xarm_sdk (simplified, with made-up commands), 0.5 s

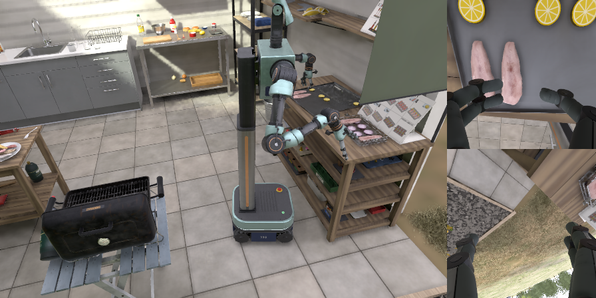R 428 -296 962, 57 0 -82, 46 83 32, 126, tips 0 -75 146, 12 74 147, -12 74 147. L 389 631 892, 0 0 -100, 33 -94 0, 48, tips 0 33 130, 12 -32 131, -12 -32 131. Base. Camera -137 -1551 1870, -7 81 -58, 100 4 -6
right.set_servo_cartesian([428.2, -296.0, 962.1, 158.6, 28.5, 140.5])
right.set_gripper_position(850)
right.move_thumb(0.0, -74.9, 145.6)
right.move_index(11.5, 73.7, 146.7)
right.move_middle(-11.5, 73.7, 146.7)
left.set_servo_cartesian([388.5, 630.7, 892.3, 179.8, -0.2, 19.6])
left.set_gripper_position(326)
left.move_thumb(0.0, 33.3, 129.9)
left.move_index(11.5, -32.2, 130.6)
left.move_middle(-11.5, -32.3, 130.6)
base.move(0.0, 0.0, 0.0)

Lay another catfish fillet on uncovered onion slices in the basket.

right.set_servo_cartesian([429.1, -298.3, 960.9, 158.5, 28.3, 140.5])
right.move_index(11.5, 73.6, 146.8)
right.move_middle(-11.5, 73.6, 146.8)
left.set_servo_cartesian([389.4, 628.4, 893.5, 180.0, -0.2, 19.6])
left.set_gripper_position(328)
left.move_thumb(0.0, 33.5, 130.0)
left.move_index(11.5, -31.8, 130.6)
left.move_middle(-11.5, -32.6, 130.7)
base.move(-7.4, 17.6, 0.6)
